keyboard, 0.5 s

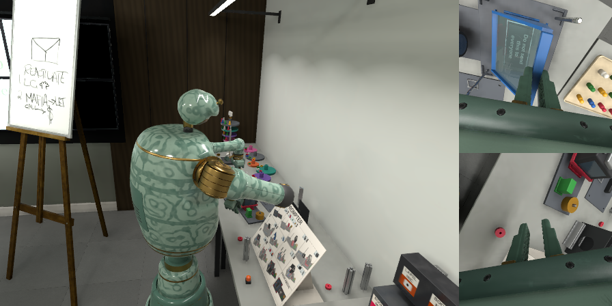R 74 771 1275, 25 87 43, 44 -50 75, 20. L 80 778 1697, 0 100 0, -34 0 94, 12. Base. Camera 919, 1 35 94, 100 -4 0

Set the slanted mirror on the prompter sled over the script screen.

L> d1 f10 w2 j1 x11
